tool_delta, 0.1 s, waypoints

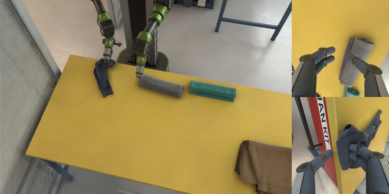R -301 1518 1105, -14 75 -65, -16 -67 -73, 34, tips 0 -26 145, 12 25 147, -12 25 147. L -74 1385 899, -9 93 -36, 22 37 90, 26, tips 0 22 146, 12 -20 147, -12 -21 147. Base. Camera 2328, -3 88 47, 100 3 0

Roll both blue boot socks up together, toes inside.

R501493499477499501499i500498500m500498500 L500500500500500500499t500500500i500500500m500500500 B500500500
